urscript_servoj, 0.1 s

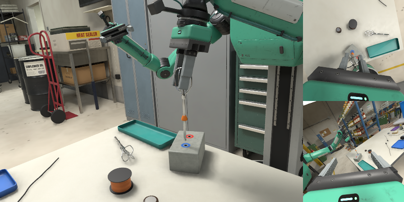R joints 35 42 4 93 -62 80 -33, 618 -345 332, 30 95 -7, 91 -31 -27, 110. L joints 76 24 -56 81 -117 101 25, 728 139 214, 25 -9 -96, -36 -93 -1, 30. Torso joints 592. Camera 1069 521 329, -53 -79 -29, -81 58 -9
servoj([0.6184, 0.7413, 0.0651, 1.6145, -1.0820, 1.3969, -0.5714]) # right
rq_move(0) # right
servoj([1.3179, 0.4233, -0.9760, 1.4137, -2.0399, 1.7606, 0.4399]) # left
rq_move(184) # left
set_torso([0.592])

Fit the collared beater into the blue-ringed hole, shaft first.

servoj([1.3133, 0.4248, -0.9774, 1.4166, -2.0416, 1.7571, 0.4411]) # left
rq_move(254) # left
